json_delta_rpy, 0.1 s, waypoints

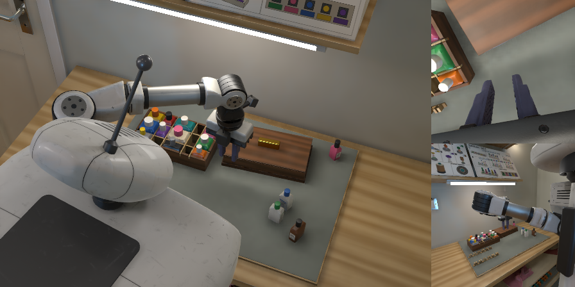R 676 63 113, 0 0 -100, 3 -100 0, 26. Base. Camera -230 -414 1303, 58 33 -75, 51 -86 1

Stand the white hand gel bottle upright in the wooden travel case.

{"arm": {"position": {"x": -3.5, "y": -98.2, "z": -1.3}, "rotation": {"roll": -0.1, "pitch": 0.0, "yaw": -7.2}}, "base": {"forward": -0.1, "left": 0.0, "turn_left": 0.0}}
